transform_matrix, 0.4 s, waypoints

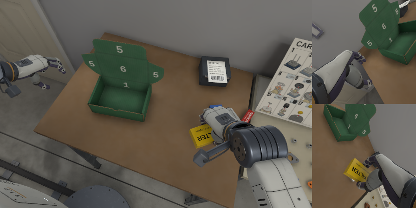R 445 -372 973, 9 -11 -99, 79 62 0, 51, tips 15 14 124, 24 80 125, 6 80 125, -10 42 56, -22 41 51. L 470 210 934, 24 -7 -97, -93 27 -25, 63, tips 15 -8 124, 24 -86 126, 6 -86 126, -10 -41 66, -21 -39 59. Camera 189 -283 1513, 47 16 -87, 34 -94 1
right matrix: -0.613 0.786 0.087 0.445 0.777 0.619 -0.115 -0.372 -0.144 -0.003 -0.990 0.973; gripper: 0.051; thumb: 0.015 0.014 0.124; index: 0.024 0.080 0.125; middle: 0.006 0.080 0.125; ring: -0.010 0.042 0.056; little: -0.022 0.041 0.051
left matrix: -0.281 -0.929 0.241 0.470 -0.960 0.271 -0.074 0.210 0.003 -0.252 -0.968 0.934; gripper: 0.063; thumb: 0.015 -0.008 0.124; index: 0.024 -0.086 0.126; middle: 0.006 -0.086 0.126; ring: -0.010 -0.041 0.066; little: -0.021 -0.039 0.059

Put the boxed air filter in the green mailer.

right matrix: -0.844 0.523 0.121 0.474 0.518 0.852 -0.070 -0.235 -0.140 0.004 -0.990 1.021; gripper: 0.037; thumb: 0.016 0.025 0.123; index: 0.023 0.074 0.125; middle: 0.006 0.073 0.124; ring: -0.011 0.042 0.057; little: -0.021 0.041 0.051
left matrix: -0.281 -0.929 0.241 0.470 -0.960 0.271 -0.075 0.210 0.004 -0.252 -0.968 0.934; gripper: 0.062
